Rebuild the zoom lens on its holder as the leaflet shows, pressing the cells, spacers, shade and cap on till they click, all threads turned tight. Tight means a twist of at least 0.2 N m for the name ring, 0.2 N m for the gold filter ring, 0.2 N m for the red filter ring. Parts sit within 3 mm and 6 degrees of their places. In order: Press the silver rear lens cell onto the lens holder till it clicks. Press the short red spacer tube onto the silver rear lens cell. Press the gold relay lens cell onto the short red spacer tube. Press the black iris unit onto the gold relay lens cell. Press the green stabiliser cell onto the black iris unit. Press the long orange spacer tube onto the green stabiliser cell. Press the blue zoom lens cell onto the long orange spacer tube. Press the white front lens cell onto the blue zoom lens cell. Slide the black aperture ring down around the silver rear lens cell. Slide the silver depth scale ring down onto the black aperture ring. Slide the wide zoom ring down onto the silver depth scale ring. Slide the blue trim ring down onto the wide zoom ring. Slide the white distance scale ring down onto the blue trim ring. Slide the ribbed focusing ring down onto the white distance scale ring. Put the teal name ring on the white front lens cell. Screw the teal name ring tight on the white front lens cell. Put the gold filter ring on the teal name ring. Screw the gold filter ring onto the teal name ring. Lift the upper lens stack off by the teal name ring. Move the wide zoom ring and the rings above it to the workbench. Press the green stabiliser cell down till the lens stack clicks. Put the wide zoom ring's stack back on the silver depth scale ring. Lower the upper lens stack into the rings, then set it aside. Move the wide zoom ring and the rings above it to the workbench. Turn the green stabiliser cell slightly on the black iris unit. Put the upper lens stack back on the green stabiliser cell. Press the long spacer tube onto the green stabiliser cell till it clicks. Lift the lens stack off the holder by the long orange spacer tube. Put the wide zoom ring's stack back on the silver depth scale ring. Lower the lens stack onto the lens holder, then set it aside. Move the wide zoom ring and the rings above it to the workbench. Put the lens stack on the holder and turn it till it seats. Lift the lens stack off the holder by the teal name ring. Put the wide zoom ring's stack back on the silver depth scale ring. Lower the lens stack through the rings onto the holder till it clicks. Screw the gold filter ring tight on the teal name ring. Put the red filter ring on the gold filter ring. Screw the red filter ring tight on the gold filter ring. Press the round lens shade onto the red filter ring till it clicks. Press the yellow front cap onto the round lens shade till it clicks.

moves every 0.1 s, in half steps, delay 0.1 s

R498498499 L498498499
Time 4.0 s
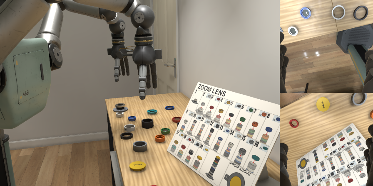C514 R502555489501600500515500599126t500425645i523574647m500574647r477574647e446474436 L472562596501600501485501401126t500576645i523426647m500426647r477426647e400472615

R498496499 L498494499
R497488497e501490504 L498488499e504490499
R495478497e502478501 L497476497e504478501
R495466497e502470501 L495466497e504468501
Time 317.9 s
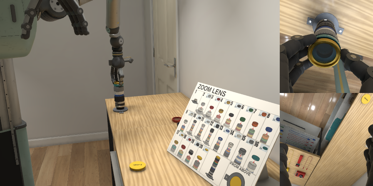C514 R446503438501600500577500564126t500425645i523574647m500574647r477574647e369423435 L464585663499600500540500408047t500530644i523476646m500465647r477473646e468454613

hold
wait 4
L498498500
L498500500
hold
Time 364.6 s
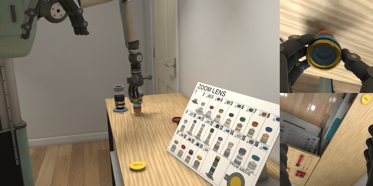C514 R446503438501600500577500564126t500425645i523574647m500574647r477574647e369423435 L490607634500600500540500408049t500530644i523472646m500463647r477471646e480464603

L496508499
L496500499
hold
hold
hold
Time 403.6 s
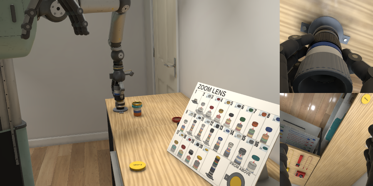C514 R446503438501600500577500564126t500425645i523574647m500574647r477574647e369423435 L464604663499600500539500408052t500533645i523472646m500463647r477470646e475477612

L496504501
L496502501
hold
hold
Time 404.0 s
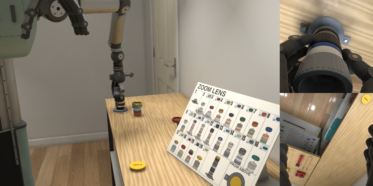C514 R446503438501600500577500564126t500425645i523574647m500574647r477574647e369423435 L464606663499600500539500408052t500533645i523472646m500463647r477470646e475478612

L498498500
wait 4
Li500506499
L496500501
hold
hold
hold
L498498499
Lt500487497i500505500m500509499r500507499
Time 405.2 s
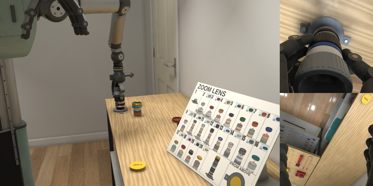C514 R446503438501600500577500564126t500425645i523574647m500574647r477574647e369423435 L464606663499600500539501408052t500533645i523472646m500463647r477470646e475479613

Lt500496500i500502500m500503500r500502500
Lt500501500i500499500m500499500r500499500
L498500499
Lt500501500m500499500r500499500
Li500499500m500499500r500499500
Lt500503500i500497500m500497500r500497500
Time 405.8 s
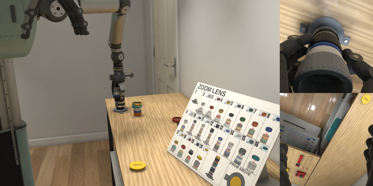C514 R446503438501600500577500564126t500425645i523574647m500574647r477574647e369423435 L464606663499600500539501408057t500535645i523470646m500461647r477468646e475478612

Lt500506500i500491500m500494500r500492500
Li500489500m500496500r500491500
Li500492500m500498500r500495500
Lt500502500i500497500m500501500
Lt500504500i500497500m500497500r500497500
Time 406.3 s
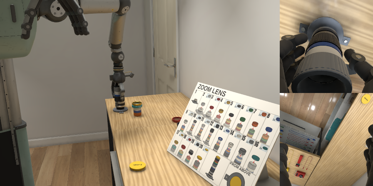C514 R446503438501600500577500564126t500425645i523574647m500574647r477574647e369423435 L464607663499600500539501408065t500539645i523462646m500456647r477461647e475478612

Lt500504500i500497500r500496500
Lt500504500i500497500m500498500
Lm500501500
Lm500502500
L498492500t500502500i500498500r500499500
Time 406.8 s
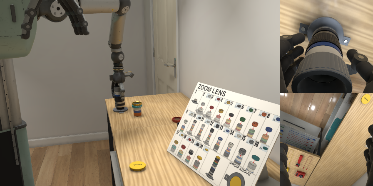C514 R446503438501600500577500564126t500425645i523574647m500574647r477574647e369423435 L464607663499600500539501408071t500544645i523458646m500455647r477457646e475478612

L498466500m500501500
L496434501r500499500
L496408499
L501398496
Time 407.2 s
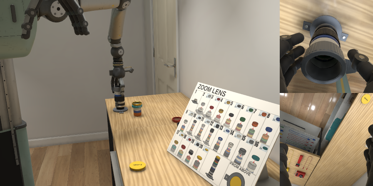C514 R446503438500600500577500564126t500425645i523574647m500574647r477574647e369423435 L464597663499600501539501408072t500545645i523456646m500456647r477457646e475473611

L517414477
L535438457
L554468440498498500500
L567492427
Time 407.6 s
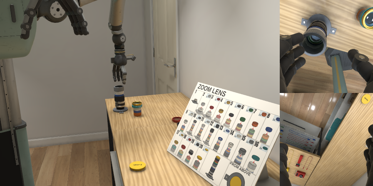C514 R446502438501600500577500564126t500425645i523574647m500574647r477574647e369423435 L468581658500600501539501408072t500545645i523456646m500456647r477456646e477455604

L570502422
L568506422
L558526433
L545550446
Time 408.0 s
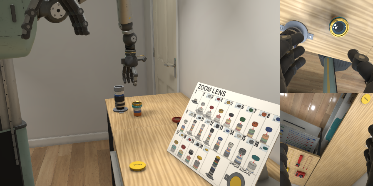C514 R446503438500600500577500564126t500425645i523574647m500574647r477574647e369423436 L483581641499600500540500408072t500545645i523456646m500456647r477456646e478447596

L524576472
L504588493
L496580501
L496558501
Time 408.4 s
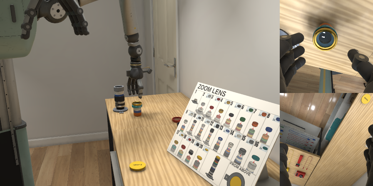C514 R446503438501600500577500564126t500425645i523574647m500574647r477574647e369423435 L490599634499600500540500408072t500545645i523456646m500456647r477456646e480456599

L496528501
L498506499
hold
hold
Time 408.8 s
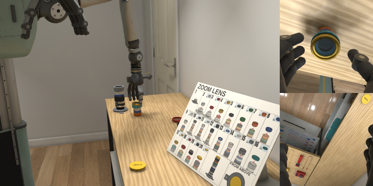C514 R446503438501600500577500564126t500425645i523574647m500574647r477574647e369423435 L490605634499600500540500408072t500545645i523456646m500456647r477456646e480463602

L496512501t500499500i500501500m500502500r500501500
L496524501t500496500i500502500r500502500
L496528501t500499500m500501500
L496522501t500496500i500505500m500504500r500505500
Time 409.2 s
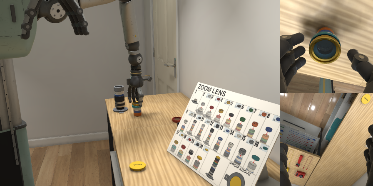C514 R446503438501600500577500564126t500425645i523574647m500574647r477574647e369423435 L490608634499600500540500408069t500544645i523457646m500457647r477457646e480465603

L495514497t500493500i500507500m500507500r500507500
L498506499t500490500i500510500m500510500r500510500
Lt500488500i500511500m500511500r500511500
Lt500495500i500503500m500503500r500503500
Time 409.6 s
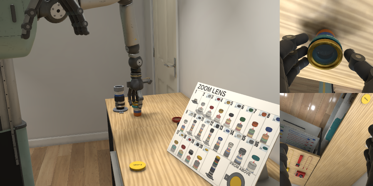C514 R446503438501600500577500564126t500425645i523574647m500574647r477574647e369423435 L490611634499600500540500408056t500537645i523465646m500464647r477465647e480468604

Lt500494499i500501500m500503500r500501500
Lt500486496i500504499m500509498r500504499
Lt500476493i500510498m500515497r500510498
Lt500478493
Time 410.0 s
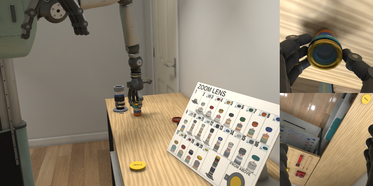C514 R446503438501600500577500564126t500425645i523574647m500574647r477574647e369423435 L490611634499600500540500408051t500532644i523470646m500464647r477470646e480468604

Lt500475492i500513497m500523495r500514497
Lm500524495
L498492500
L498468500r500512497
L498438500
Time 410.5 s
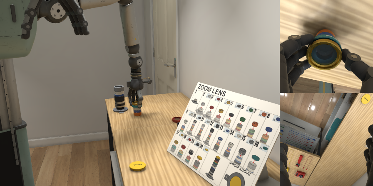C514 R446503438500600500577500564126t500425645i523574647m500574647r477574647e369423435 L490610634499600500540500408049t500531644i523472646m500464647r477472646e480468604

L498412499
L496400499
L498396499
L498396500
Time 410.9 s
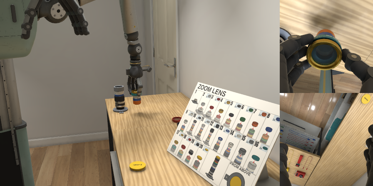C514 R446503438500600500577500564126t500425645i523574647m500574647r477574647e369423435 L490591634500600500540500408049t500531644i523472646m500464647r477472646e480454598

L497396503
L492400508
L472426527
L451456553
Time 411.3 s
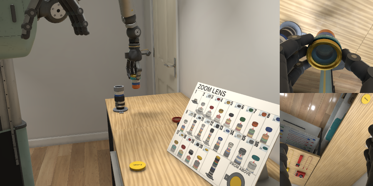C514 R446503438500600500577500564126t500425645i523574647m500574647r477574647e369423435 L489570635500600500540500408049t500531644i523472646m500464647r477472646e477438589

L436480569
L432492576
L436498569
L444498560
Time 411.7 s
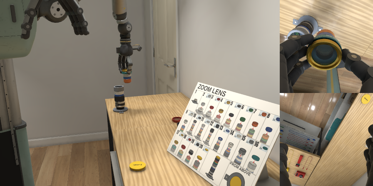C514 R446502438501600500577500564126t500425645i523574647m500574647r477574647e369423435 L476567650499600500540500408049t500531644i523472646m500464647r477472646e474439595

L452496550
L458496541
L465500533
L473504527
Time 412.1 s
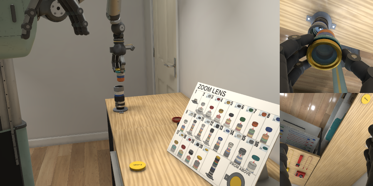C514 R446503438501600500577500564126t500425645i523574647m500574647r477574647e369423435 L467567659499600500540500408049t500531644i523472646m500464647r477472646e473444602

L483512514
L491516506
L496512501
hold
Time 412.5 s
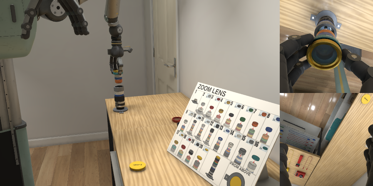C514 R446502438501600500577500564126t500425645i523574647m500574647r477574647e369423435 L464570663499600500540500408049t500531644i523472646m500464647r477472646e472448605

L498496499
hold
hold
hold
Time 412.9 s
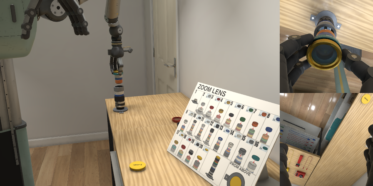C514 R446503438501600500577500564126t500425645i523574647m500574647r477574647e369423435 L464570663499600500540500408049t500531644i523472646m500464647r477472646e472449605

L496504501502500501500
L496512499
L498516499500500502500
L498516499
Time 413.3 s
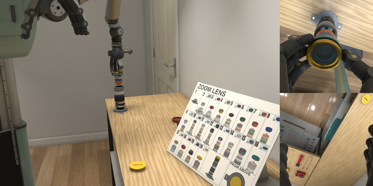C514 R446503438501600500577500564126t500425645i523574647m500574647r477574647e369423435 L464572663498600501540502408049t500531644i523472646m500464647r477472646e473449605

L496512499
L496508501
L496506501
L496506501
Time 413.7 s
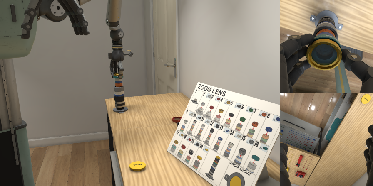C514 R446503438500600500577500564126t500425645i523574647m500574647r477574647e369423435 L464575663498600501540502408049t500531644i523472646m500464647r477472646e473452606

L498506499
L498504499
hold
hold
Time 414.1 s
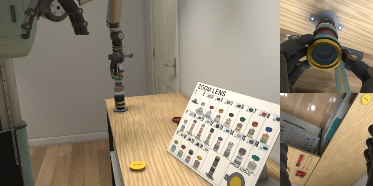C514 R446503438501600500577500564126t500425645i523574647m500574647r477574647e369423435 L464577663498600501540502408049t500531644i523472646m500464647r477472646e473453607

hold
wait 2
L496504501
L496512501
L498518500
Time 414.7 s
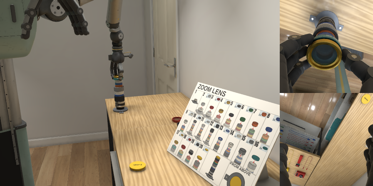C514 R446503438501600500577500564126t500425645i523574647m500574647r477574647e369423435 L464578663498600501540502408049t500531644i523472646m500464647r477472646e473453607

L498518500
L496514499
L496510501
L496510501
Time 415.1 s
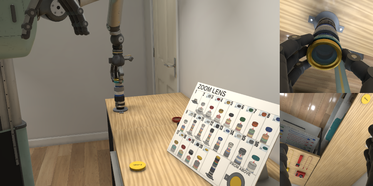C514 R446503438500600500577500564126t500425645i523574647m500574647r477574647e369423435 L464582663498600501540502408049t500531644i523472646m500464647r477472646e474457608

L496510499
L498514499
L500516500
L500516500
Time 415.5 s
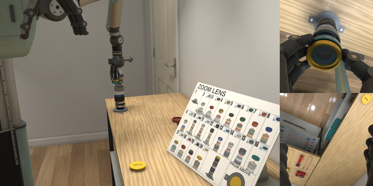C514 R445503437501600500577499564126t500425645i523574647m500574647r477574647e369423435 L463584663498600501540502408049t500531644i523472645m500464647r477472646e474458609

hold
hold
hold
hold
L500504498
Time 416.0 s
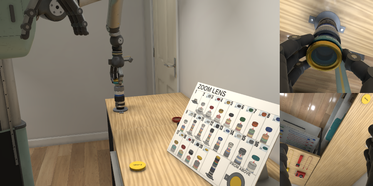C514 R446503438501600500577500564126t500425645i523574647m500574647r477574647e369423436 L463584663498600501540502408049t500531644i523472645m500464647r477472646e474459609

L500498498
L498492499
L498488499
L496488499
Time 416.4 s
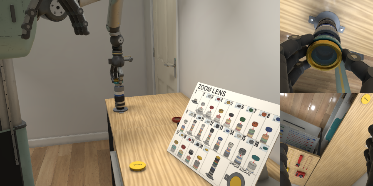C514 R446503438500600500577500564126t500425645i523574647m500574647r477574647e369423436 L463583663498600501540502408049t500531644i523472646m500464647r477472646e474458609

L496488499
L496490499
L496494499
hold
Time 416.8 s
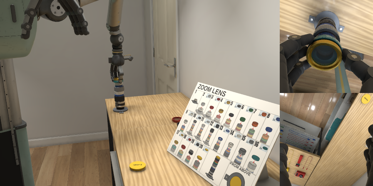C514 R446502438501600500577500564126t500425645i523574647m500574647r477574647e369423435 L464582663498600501540502408049t500531644i523472646m500464647r477473646e474456608

hold
hold
hold
hold
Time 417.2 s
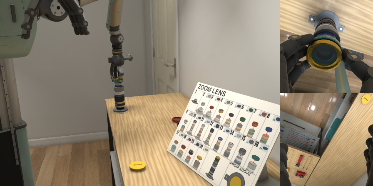C514 R446502438500600500577500564126t500425645i523574647m500574647r477574647e369423435 L463582663498600501540502408049t500531644i523472646m500464647r477473646e474456608

L496500501
L496502501
L498504500
L498504500
L498504499
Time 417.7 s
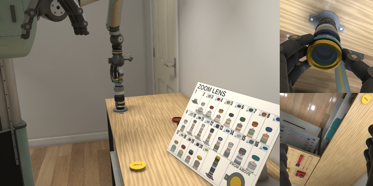C514 R446503438501600500577500564126t500425645i523574647m500574647r477574647e369423435 L463582663498600501540502408049t500531644i523472646m500464647r477473646e474457608

L496504499
L496504499
L498496500
L498492500
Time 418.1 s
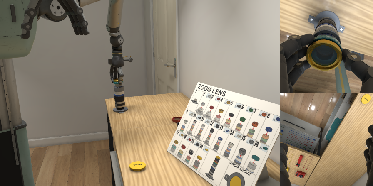C514 R446502438501600500577500564126t500425645i523574647m500574647r477574647e369423435 L463584663498600501540502408049t500531644i523472646m500464647r477473646e474458609

hold
hold
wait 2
L498496500
L498494500501500498500
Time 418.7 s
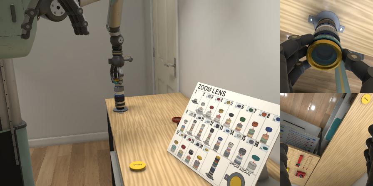C514 R446503438501600500577500564126t500425645i523574647m500574647r477574647e369423435 L463583663498600501540502408049t500531644i523472646m500464647r477473646e474457608

L496496501t500476493i500511498m500523494
L496500499
L498502499
L498502499500502500500
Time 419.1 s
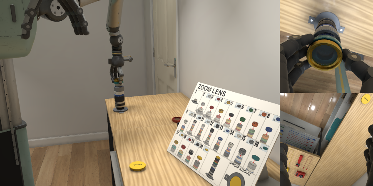C514 R446503438501600500577500564126t500425645i523574647m500574647r477574647e369423435 L463583663499600502540502408049t500532645i523473646m500465647r477473646e474457608

L498502499500510500500
L498500500500518500500
L498498500
L496498501
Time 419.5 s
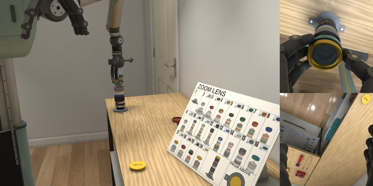C514 R446503438501600500577500564126t500425645i523574647m500574647r477574647e369423435 L463584663498600502532502405049t500532645i523473646m500465647r477473646e474458608

L496496499500492500500
L496496499500482500500
L496496499500478498500
L498496499500478498500
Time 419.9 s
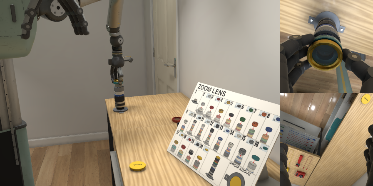C514 R446503438501600500577500564126t500425645i523574647m500574647r477574647e369423435 L463584663498600502540502408049t500532645i523473646m500465647r477473646e474458608

L498498499500486500500
L498498500500498500500
L498496500500510500500
L498496500500516500500
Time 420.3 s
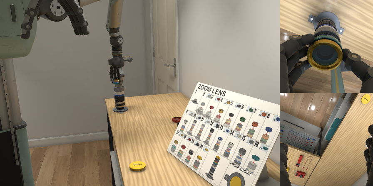C514 R446502438501600500577500564126t500425645i523574647m500574647r477574647e369423435 L463584663499600502547502412049t500532645i523473646m500465647r477473646e474457609

L496498499500512500500
L496498499
hold
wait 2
L498498500
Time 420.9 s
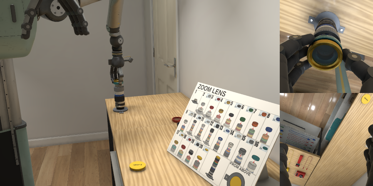C514 R446503438501600500577500564126t500425645i523574647m500574647r477574647e369423435 L463584663498600502540502408049t500532645i523473646m500465647r477473646e474458608

L498500500
L498502500
L498502500
L498504500
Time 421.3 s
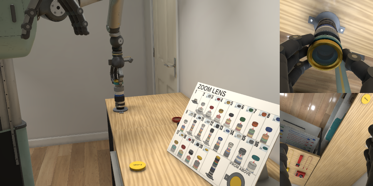C514 R446503438501600500577500564126t500425645i523574647m500574647r477574647e369423435 L463585663498600502540502408049t500532645i523473646m500465647r477473646e474458609

L498504500
L498502500
L498500500
L498500499
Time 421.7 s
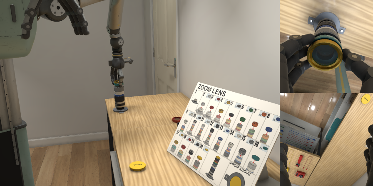C514 R446503438501600500577500564126t500425645i523574647m500574647r477574647e369423435 L464586663498600502540502408049t500532645i523473646m500465647r477473646e474459609

L498502499
L498502500
L498502500
L498502499
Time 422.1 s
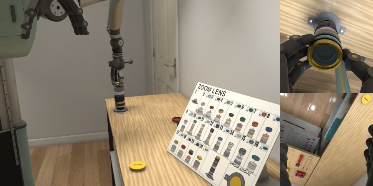C514 R446503438501600500577500564126t500425645i523574647m500574647r477574647e369423435 L464587663498600502540502408049t500532645i523473646m500465647r477473646e474460609

L498502499
L498496500
hold
L498498500
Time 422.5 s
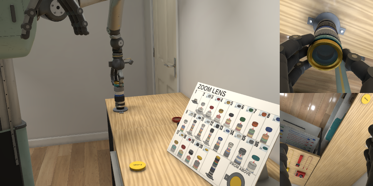C514 R446503438501600500577500564126t500425645i523574647m500574647r477574647e369423435 L464587663498600502540502408049t500532645i523473646m500465647r477473646e474460609

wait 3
L496498499
L496498499498500499500
L496500499
L496502499
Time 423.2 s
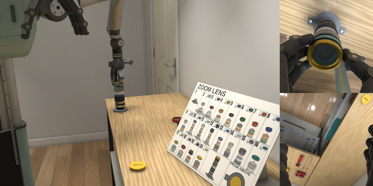C514 R446503438501600500577500564126t500425645i523574647m500574647r477574647e369423435 L464587663498600501540502408049t500532645i523473646m500465647r477473646e474461609

hold
hold
hold
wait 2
L498506499
